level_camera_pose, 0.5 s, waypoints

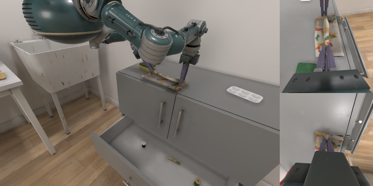R 211 275 554, 2 99 15, -64 13 -76, 4. L 73 273 674, 54 70 -47, -65 0 -76, 4. Camera 1114, 1 54 84, 100 -1 0
R553569389502599515436513424004 L518568418554570453435500424004

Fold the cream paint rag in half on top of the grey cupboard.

R553569389502599514436512424000 L518568418554570453435500424000
